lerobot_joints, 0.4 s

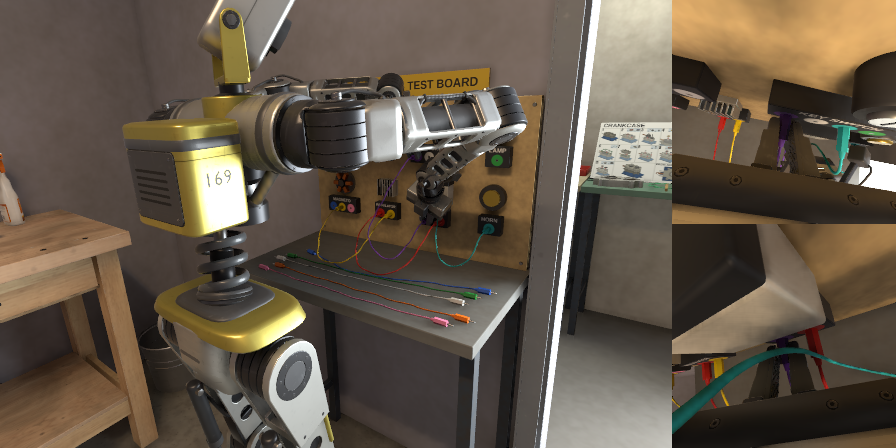R joints 94 29 -122 86 -121 26 -89, 598 -80 119, 56 36 -74, 2 -91 -42, 13. L joints 102 2 -95 69 -110 77 -109, 597 -40 300, 57 0 -82, 2 -100 1, 13. Torso joints 475. Base. Camera -417 -600 461, 73 62 -29, 63 -77 -5
{"right_j1.pos": 93.5, "right_j2.pos": 28.5, "right_j3.pos": -121.5, "right_j4.pos": 86.1, "right_j5.pos": -121.2, "right_j6.pos": 25.6, "right_j7.pos": -89.0, "right_grip.pos": 11, "left_j1.pos": 101.6, "left_j2.pos": 2.4, "left_j3.pos": -94.9, "left_j4.pos": 68.9, "left_j5.pos": -110.3, "left_j6.pos": 76.8, "left_j7.pos": -109.1, "left_grip.pos": 11, "t1.pos": 475.0, "forward.pos": 0.0, "left.pos": 0.0, "turn_left.pos": 0.0}

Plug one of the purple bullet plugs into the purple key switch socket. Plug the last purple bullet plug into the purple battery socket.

{"right_j1.pos": 93.6, "right_j2.pos": 28.7, "right_j3.pos": -121.5, "right_j4.pos": 86.4, "right_j5.pos": -121.2, "right_j6.pos": 25.6, "right_j7.pos": -89.0, "right_grip.pos": 25, "left_j1.pos": 101.7, "left_j2.pos": 2.2, "left_j3.pos": -94.9, "left_j4.pos": 68.8, "left_j5.pos": -110.3, "left_j6.pos": 77.1, "left_j7.pos": -108.7, "left_grip.pos": 25, "t1.pos": 475.0, "forward.pos": -0.4, "left.pos": 0.0, "turn_left.pos": 0.0}
